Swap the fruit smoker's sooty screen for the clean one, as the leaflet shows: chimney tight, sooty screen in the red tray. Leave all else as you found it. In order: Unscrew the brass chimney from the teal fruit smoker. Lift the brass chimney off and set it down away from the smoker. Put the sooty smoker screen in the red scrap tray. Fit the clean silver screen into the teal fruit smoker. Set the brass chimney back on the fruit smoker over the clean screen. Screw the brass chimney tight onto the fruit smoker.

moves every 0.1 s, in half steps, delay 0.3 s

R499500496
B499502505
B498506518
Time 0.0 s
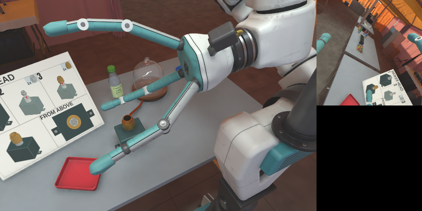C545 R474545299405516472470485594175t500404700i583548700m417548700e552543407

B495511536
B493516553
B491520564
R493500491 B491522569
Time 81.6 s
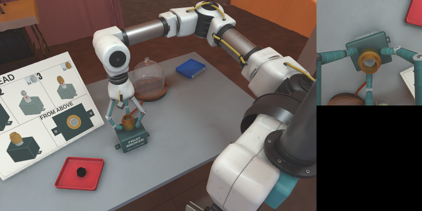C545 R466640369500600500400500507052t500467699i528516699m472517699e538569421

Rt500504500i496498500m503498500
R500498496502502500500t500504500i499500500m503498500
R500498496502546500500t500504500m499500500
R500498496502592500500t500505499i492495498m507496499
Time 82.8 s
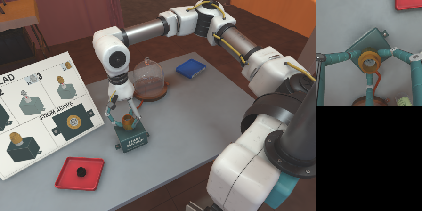C545 R466641369500600500440500580039t500475698i523513699m478514699e539566420

R500498498500650500500e504478496
R500498498500650500500
R502498498500652500500
R502498496500652500500
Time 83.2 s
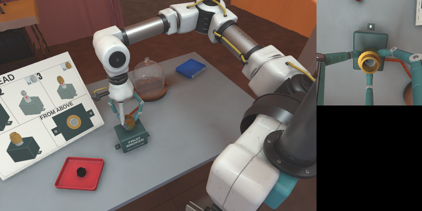C545 R466641369500600500519500598039t500475698i523513699m478514699e539563420

R502498496500650500500e505476494
R502498496500650500500i468485488
R502498496500650500500
R502498496500650500500e503470490
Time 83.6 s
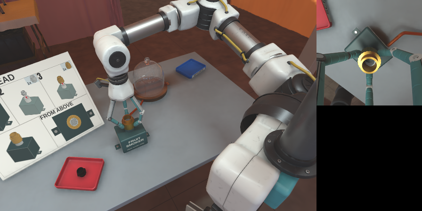C545 R466641369500600500586500551039t500474698i523513699m478513699e539559419

R502498496500650500500
R502498496500650500500
R500498496500652500500
R500498496500652500500e501466486
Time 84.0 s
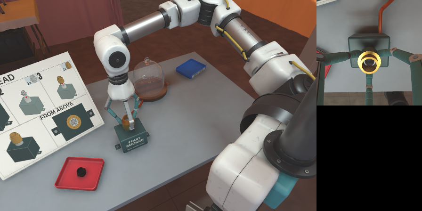C545 R466641370500600500592500461039t500474698i522513699m477513699e540554417

R501498494500650500500
R500498496500650500500
R500498496500650500500
R500498496500650500500t500517495i476488492m523487492e500462480
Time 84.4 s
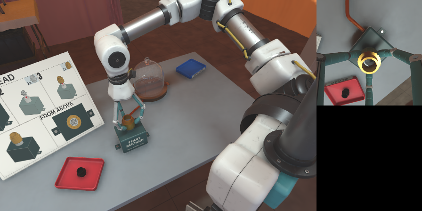C545 R466641370500600500542500409039t500474698i522513699m477513699e540548415

R500498496500650500500t500506499i492496498m508495498
R500498496500644500500t500499500i501500500m499500500
R500498496500606500500t500499500i501501500m499500500
Rt500498500i501501500m499501500
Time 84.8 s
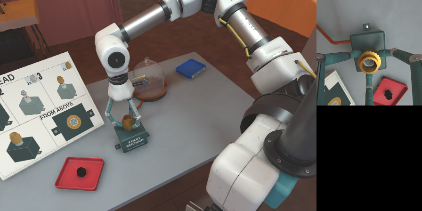C545 R466641370500600500461500408040t500474699i523513699m477513699e540542412

Rt500498500i501501500m499501500
Rt500494500i505504500m495502500
Rt500494500i506503500m495503500
Rm496502500
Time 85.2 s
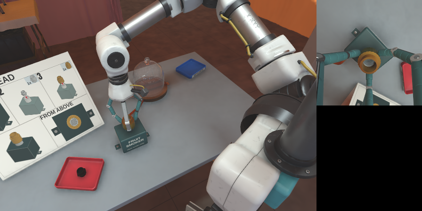C545 R466641369500600500424500434045t500471699i525514699m475515699e540539409

hold
R500498498500476500500
R500498496500436500500
R500498498500396500500
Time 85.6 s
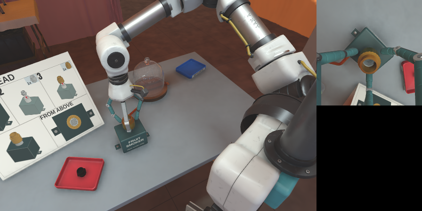C545 R466641369500600500424500435057t500465699i530517699m470517699e540539409

R498498498500372500500
R500500498500362500500e502536520
R500500496500360500500
R500498496502360500500
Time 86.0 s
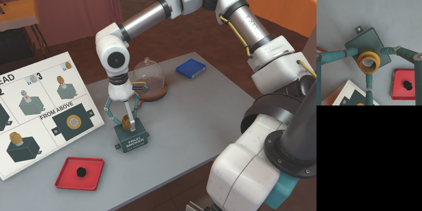C545 R466641369500600500460500408057t500465699i530517699m470517699e540543412

R500498496502360500500
R498498498500360500500
R500500498500360500500
R500498498500360500500e504532517
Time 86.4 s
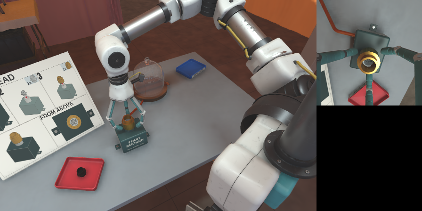C545 R466641369500600500536500407057t500465699i530517699m470517699e540548414

R500498498500358500500
R500498496500358500500
R500500496500358500500
R498500498500382500500
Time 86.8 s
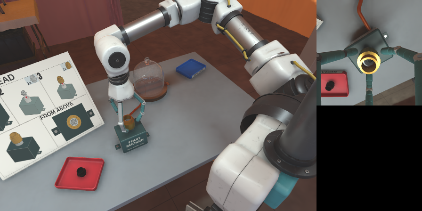C545 R466641370500600500591500459057t500465699i530517699m470517699e540554417

R500498498500424500500
hold
hold
Rt500504500i496498500m504498500
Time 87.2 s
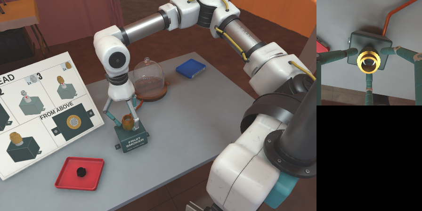C545 R466641370500600500596500528057t500465699i530517699m470517699e539558418

hold
hold
Rt500504500i496498500m504498500
Ri496498500m504498500
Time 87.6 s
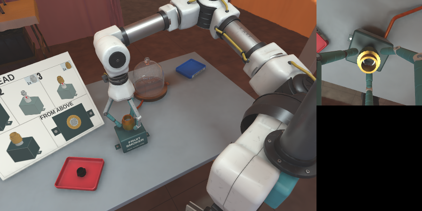C545 R466641370500600500595500531051t500468699i528516699m472516699e539559418

Rt500504500i496498500m504498500
Rt500498500i496498500m504498500
Rt500507498i490494497m510494497
Rt500525492i470482488m530482488
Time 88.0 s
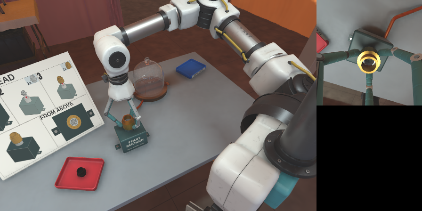C545 R466641370500600500595500530043t500470699i523513699m477513699e539559418

Rt500541484i452472475m548472475
R498498496500522500500t500544482i448470471m552470471e504488498
R500498496500562500500
R500498496500602500500i449469471m552470471
R500498496502626500500t500541484
R500498498502634500500m551469471
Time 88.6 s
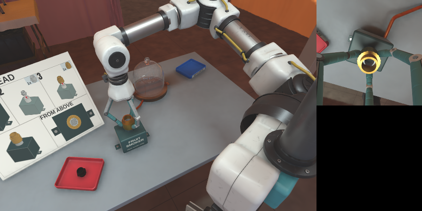C545 R466641369501600500598499520039t500474697i522513699m478513699e539557418

R500498498502636500500
R500498498500636502500e507474493
R500498498500636502500
R500498498500614502500
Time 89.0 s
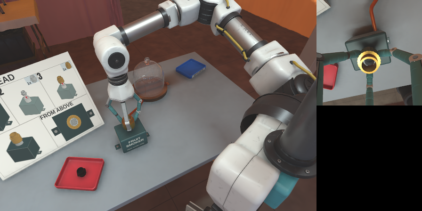C545 R466641369501600500587499451039t500474697i522513699m479513699e539553417

R500498498500574500500
Ri447471471m549467471
Ri446473471
R504498500502504500500i445474471m546465472
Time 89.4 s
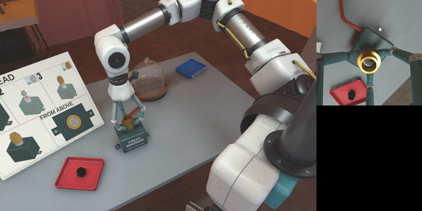C545 R466641369500600499538500408038t500474697i524510699m481515699e540549415

hold
hold
Ri445474470m547465471
R502498498500502500500
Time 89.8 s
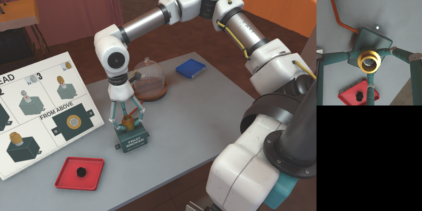C545 R466641369500600500535500406038t500474697i523511699m480514699e540549415

R502498498500518500500
R502498498502532500500
R502498498502532500500
Ri445475470m547464470
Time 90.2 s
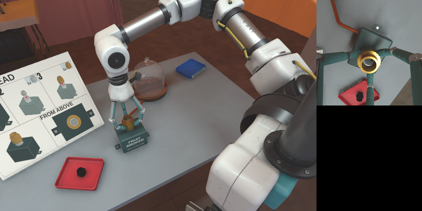C545 R466641369500600499534499406038t500474697i523511698m480514699e540549415

hold
hold
Ri444475470m546463470
hold
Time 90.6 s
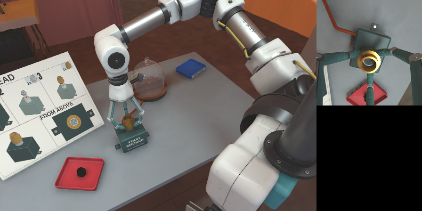C545 R466641369500600500521500402038t500474697i523512698m480514699e540548415

R502498500500512500500
R502498500500532500500
R502498500502552500500e501482492
R504498498502566500500i443478470m545461470
R504498498502560500500i441480470m542459471
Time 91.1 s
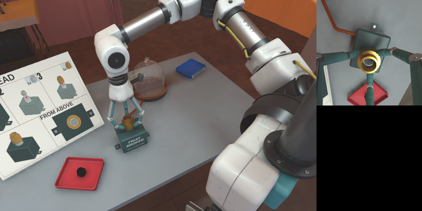C545 R466641369500600499516499401038t500474697i524511699m481515698e540548415

Ri438484470m538456472
Rt501540484i435488469m534454472
Rt501540484i433491469m532451472
R510498497500508500500t501540485i432492469m531450472
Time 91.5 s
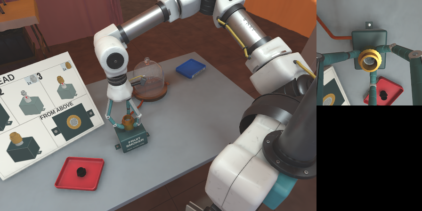C545 R465641369500600500487500401039t500474697i530504698m489519697e540545413

Rt501540485i432493469m531448471
Rt501540485i431494469m530446471
Rt501531490i443492478m527458479
Rt500511497i482496496m510488495
Rt500499500i501500500m499500500
Rt500499500i501501500m499500500
Rt500498500i501501500m498499500
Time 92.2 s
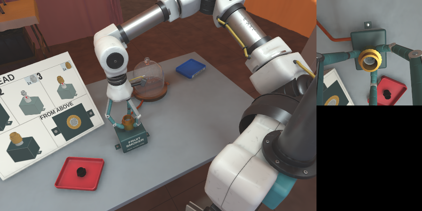C545 R465641369500600500485500401040t500473697i530504698m489519698e540545413

Rt500499500i502502500m499499500
R502498498t500495500i504505500m495499499
Rt500489501i504510501m485501500
Rt500491502i502511501m482502501
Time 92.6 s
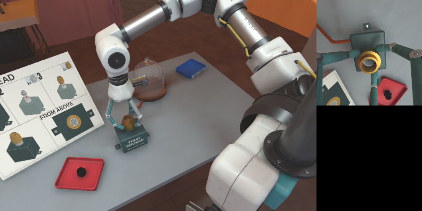C545 R466641369500600500482500402047t500471698i532505698m484523698e540545413

Rt500496501i500509501m484498501
R498494496t500500501m494497501
R498474496m500496500
R498448496i500501500
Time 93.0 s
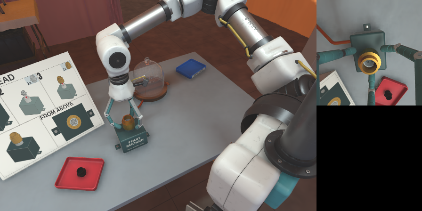C545 R466641370500600500482500402066t500461699i534517699m467524699e540544413

R500422496i500501500m501499500
R500412496504498504500
R498418496506492515500
R498432496511488525500
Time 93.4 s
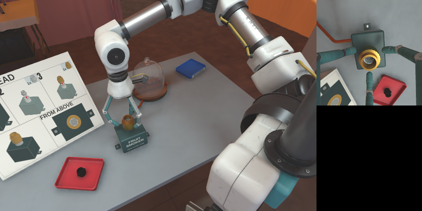C545 R466635370500600500482500402065t500462700i534519700m466520699e542542412

R498446496515484534500
R498456498518482538500
R496462498518482538500
R496464498518482538500
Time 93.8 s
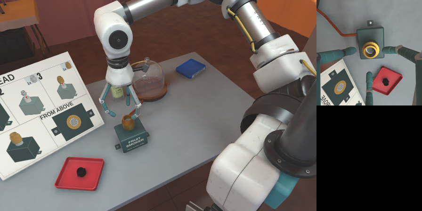C545 R465623370489599505487503401065t500462700i534519700m466520699e548536412

R496466498518484538500e562476502
R496466498518482538500e562478502
R496466498518482538500
R496468498516482536500
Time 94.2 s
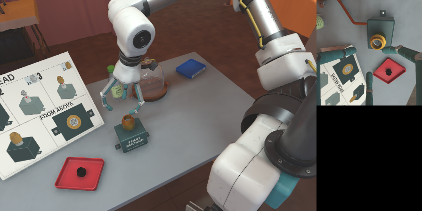C545 R463617371467594512495511401065t500462700i534519700m466520699e558531412

R498476498511488527500
hold
hold
hold
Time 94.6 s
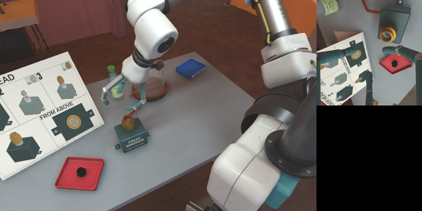C545 R461612371447583516502520402065t500462700i534519700m466520699e566529413

hold
hold
hold
hold
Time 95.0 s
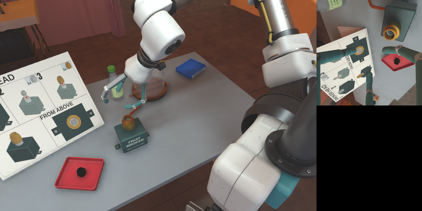C545 R461611371445582516502521402065t500462700i534519700m466520699e567529413

hold
hold
hold
hold
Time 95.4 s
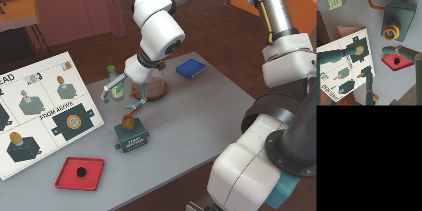C545 R461611371445582516502521402065t500462700i534519700m466520699e567529413

hold
hold
hold
hold
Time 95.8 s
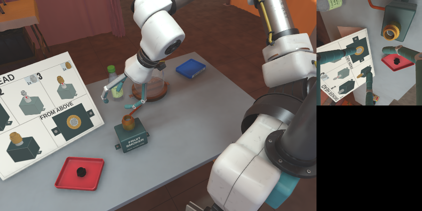C545 R461611371445582516502521402065t500462700i534519700m466520699e567529413

done
